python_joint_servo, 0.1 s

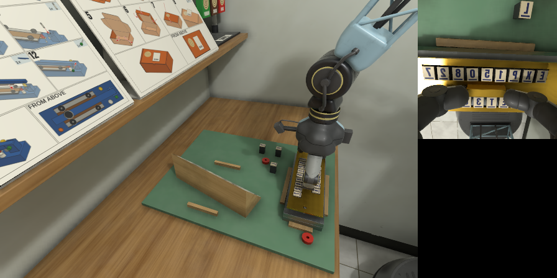R joints -28 45 -23 113 -151 -29 -105, 656 84 74, 0 -4 -100, -1 -100 4, 40, tips 0 -34 160, 30 105 172, 0 30 161, -30 96 176. Torso joints 626. Camera 696 589 511, 37 -74 -56, -91 -40 -8
arm.servo_j([-0.481, 0.778, -0.403, 1.965, -2.633, -0.503, -1.834])
arm.gripper.move(0.040)
arm.move_thumb(0.000, -0.034, 0.160)
arm.move_index(0.030, 0.105, 0.172)
arm.move_middle(0.000, 0.030, 0.161)
arm.move_ring(-0.030, 0.096, 0.176)
torso.move(0.626)

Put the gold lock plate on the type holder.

arm.servo_j([-0.498, 0.790, -0.424, 1.967, -2.589, -0.502, -1.869])
arm.gripper.move(0.026)
arm.move_thumb(0.000, -0.016, 0.151)
arm.move_index(0.030, 0.109, 0.170)
arm.move_middle(0.000, 0.003, 0.147)
torso.move(0.627)
